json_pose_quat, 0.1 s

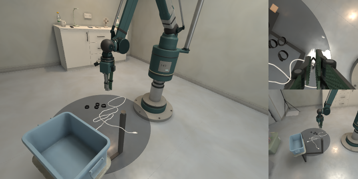R 591 -493 104, 0 0 -100, -98 18 0, 10. Camera 1387 -290 582, -86 0 -51, -6 99 10
{"arm": {"position": [0.591, -0.493, 0.104], "rotation": [0.001, -0.642, 0.767, 0.000], "gripper": 0.010}}

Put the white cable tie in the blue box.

{"arm": {"position": [0.601, -0.494, 0.112], "gripper": 0.000}}
